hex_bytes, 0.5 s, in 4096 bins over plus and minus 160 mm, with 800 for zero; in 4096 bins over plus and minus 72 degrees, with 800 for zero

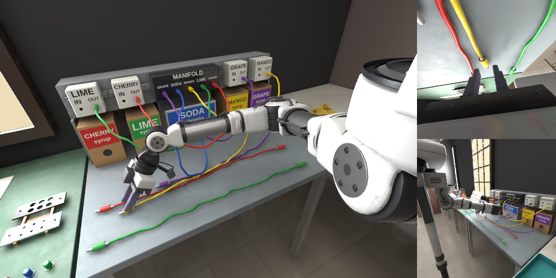R -271 461 385, -51 80 -32, 52 -1 -85, 29. Base. Camera 499, -3 54 84, 100 5 0

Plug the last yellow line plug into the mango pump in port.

8B47F78BC7FA7D17FDFFF800800800
